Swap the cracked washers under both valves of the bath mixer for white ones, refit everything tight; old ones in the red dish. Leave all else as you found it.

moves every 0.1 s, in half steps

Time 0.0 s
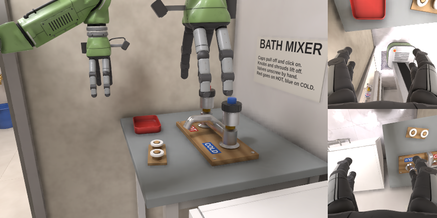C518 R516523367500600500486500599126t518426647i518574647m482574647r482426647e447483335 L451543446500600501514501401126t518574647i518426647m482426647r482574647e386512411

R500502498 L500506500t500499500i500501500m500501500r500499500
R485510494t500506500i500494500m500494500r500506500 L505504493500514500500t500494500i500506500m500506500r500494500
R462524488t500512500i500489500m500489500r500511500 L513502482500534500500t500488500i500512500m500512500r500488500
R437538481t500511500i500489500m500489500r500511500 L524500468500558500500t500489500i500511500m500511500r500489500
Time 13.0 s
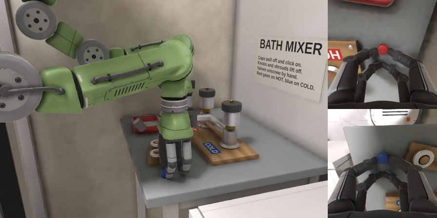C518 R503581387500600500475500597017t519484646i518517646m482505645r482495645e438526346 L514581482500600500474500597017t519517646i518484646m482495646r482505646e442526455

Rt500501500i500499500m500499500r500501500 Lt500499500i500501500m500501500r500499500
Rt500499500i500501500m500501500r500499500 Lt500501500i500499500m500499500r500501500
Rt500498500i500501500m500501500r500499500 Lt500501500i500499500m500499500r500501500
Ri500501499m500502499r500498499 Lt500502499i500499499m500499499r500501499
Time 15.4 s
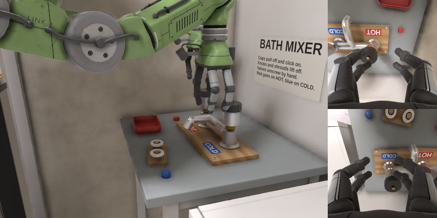C518 R529545407499600500474500597053t519466647i518534647m482534646r482466646e466512365 L529540462500600500474500597052t519534647i518466647m482466647r482534647e454507452

R578482559 L541526439
R568496552e570442548 L525540462
R553510541e552452535 L510544484e512482496
R530524524e525464517 L502538498e504488499
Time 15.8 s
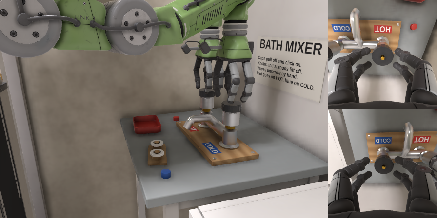C518 R543544417499600499474500597053t519466647i518534647m482534646r482466646e480506374 L533548456499600500474500597052t519534647i518466647m482466647r482534647e458508450

R512536510 L498528500
R500538502 L498518498
R500532498 L500510498
R500522498
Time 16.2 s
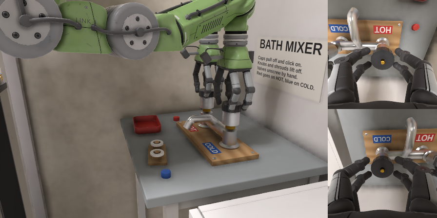C518 R543550417500600500474500597053t519466647i518534647m482534646r482466646e481508375 L533550456500600500474500597052t519534647i518466647m482466647r482534647e458510450

R502512500
hold
hold
hold
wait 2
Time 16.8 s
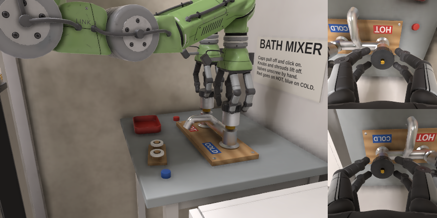C518 R543550417500600500474500597053t519466647i518534647m482534646r482466646e480509375 L533550456500600500474500597052t519534647i518466647m482466647r482534647e458510450

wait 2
Rt500505500i500495500m500495500r500505500 Lt500495500i500505500m500506500r500495500
hold
Rt500505500i500494500 Lt500495500i500505500m500506500r500495500
Rt500505500i500494500m500495500r500505500 Lt500495500i500506500m500506500r500495500
